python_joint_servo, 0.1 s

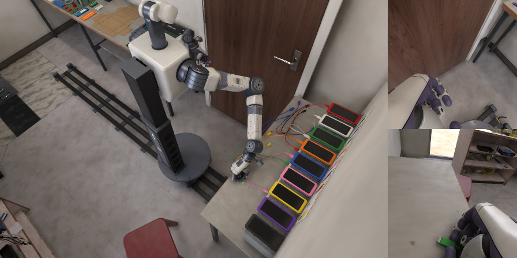R joints 58 22 137 98 -96 -39 101, -15 -593 776, -17 -34 -93, -90 43 0, 2, tips 18 32 107, 19 54 108, 6 44 72, -10 40 64, -21 39 58. L joints 15 27 -27 126 52 -96 54, 365 64 946, -51 -44 -74, -86 21 46, 14, tips 17 -26 106, 17 -67 108, 7 -43 74, -10 -40 66, -21 -39 60. Torso joints 770. Base. Camera -452 -865 2104, 31 45 -84, 72 -69 -10
right.servo_j([1.018, 0.380, 2.383, 1.703, -1.680, -0.672, 1.767])
right.gripper.move(0.002)
right.move_thumb(0.018, 0.032, 0.107)
right.move_index(0.019, 0.054, 0.108)
right.move_middle(0.006, 0.044, 0.072)
right.move_ring(-0.010, 0.040, 0.064)
right.move_little(-0.021, 0.039, 0.058)
left.servo_j([0.254, 0.473, -0.473, 2.200, 0.903, -1.676, 0.945])
left.gripper.move(0.014)
left.move_thumb(0.017, -0.026, 0.106)
left.move_index(0.017, -0.067, 0.108)
left.move_middle(0.007, -0.043, 0.074)
left.move_ring(-0.010, -0.040, 0.066)
left.move_little(-0.021, -0.039, 0.060)
torso.move(0.770)
base.move(0.000, 0.000, 0.000)

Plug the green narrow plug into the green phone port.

right.servo_j([1.014, 0.380, 2.384, 1.697, -1.682, -0.674, 1.769])
right.gripper.move(0.000)
right.move_thumb(0.018, 0.040, 0.103)
right.move_index(0.021, 0.045, 0.104)
right.move_middle(0.006, 0.044, 0.069)
right.move_ring(-0.010, 0.040, 0.061)
right.move_little(-0.020, 0.040, 0.055)
left.servo_j([0.255, 0.472, -0.475, 2.202, 0.901, -1.678, 0.948])
left.gripper.move(0.015)
left.move_thumb(0.017, -0.026, 0.107)
left.move_middle(0.007, -0.043, 0.075)
left.move_little(-0.021, -0.039, 0.059)
